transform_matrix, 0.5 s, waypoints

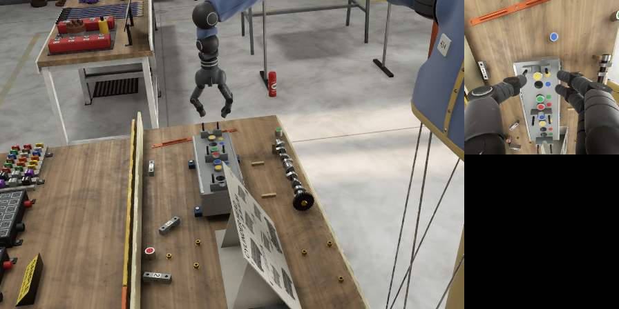R 698 -615 218, 0 -1 -100, -99 17 0, 56, tips 0 -40 176, 15 38 178, -15 38 178. Base. Camera 872 1091 1081, -12 -84 -52, -98 17 -5
matrix: -0.172 -0.985 -0.001 0.698 -0.985 0.172 -0.006 -0.615 0.006 0.000 -1.000 0.218; gripper: 0.056; thumb: 0.000 -0.040 0.176; index: 0.015 0.038 0.178; middle: -0.015 0.038 0.178
base: 0.000 0.000 0.000

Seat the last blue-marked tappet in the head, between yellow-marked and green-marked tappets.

matrix: -0.078 -0.997 -0.001 0.650 -0.997 0.078 -0.001 -0.696 0.001 0.001 -1.000 0.168; middle: -0.015 0.039 0.178
base: 0.000 0.000 0.001
